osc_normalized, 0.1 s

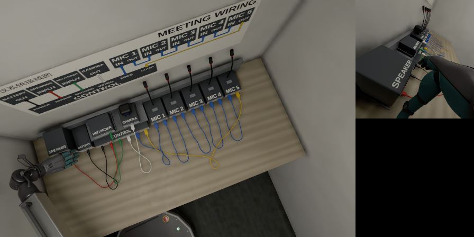R 778 94 137, 25 -2 -97, -6 -100 0, 93, tips 15 -28 113, 21 119 109, 4 120 113, -12 121 109, -29 115 87. Base. Camera 497 -411 1404, 17 -7 -98, -42 -91 0

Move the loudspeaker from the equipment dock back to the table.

[0.083, -0.005, 0.069, 0.005, 0.027, 0.002, -1.00, 0.002, -0.033, -0.012, 0.000, 0.000, 0.000, 0.000, 0.000, 0.000, 0.000, 0.000, 0.000, 0.000, 0.000, 0.000, 0.000, 0.000, 0.000]
